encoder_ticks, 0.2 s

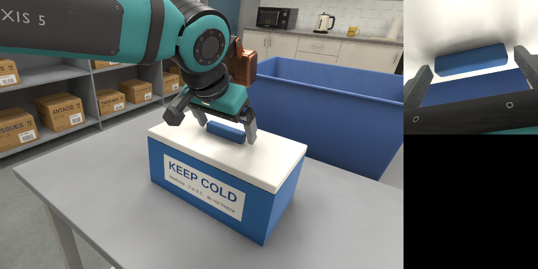R joints 14 -23 123 12 50 -22, 525 -82 168, 53 3 -85, -5 100 0, 110. Camera 134 -327 399, 69 54 -48, 64 -77 4
2211,1782,3445,2182,2616,1796,110

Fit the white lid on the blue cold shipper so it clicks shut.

2222,1760,3408,2180,2677,1798,110
